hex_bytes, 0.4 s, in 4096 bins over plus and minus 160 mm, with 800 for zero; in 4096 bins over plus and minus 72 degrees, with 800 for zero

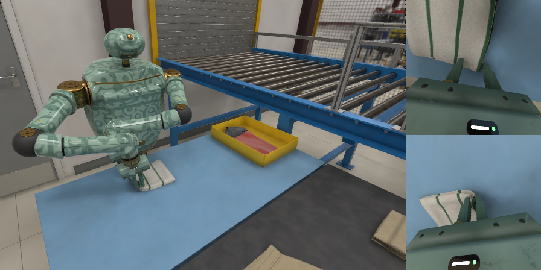R -244 626 745, 13 99 7, -85 15 -51, 12. L -322 630 861, 14 99 8, -84 16 -51, 45. Base. Camera 655, 1 46 89, 100 -3 0

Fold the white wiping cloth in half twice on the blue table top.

8058017FE800800800F0F7FF8617E6800800800971800800800
